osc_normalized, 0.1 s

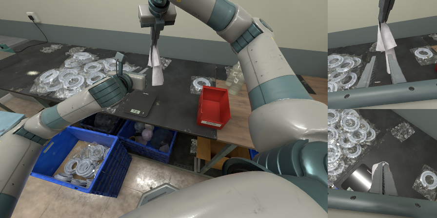R 712 -207 1285, 57 -4 -82, -8 -100 0, 2. L 615 -114 1207, 78 -55 -30, -58 -82 -1, 30. Camera 129 -28 1506, 60 -24 -77, -37 -93 0

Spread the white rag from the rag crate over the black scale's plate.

[-0.002, -0.002, 0.001, 0.000, 0.000, 0.000, 0.91, 0.035, -0.026, -0.008, 0.000, -0.005, 0.017, 0.54]
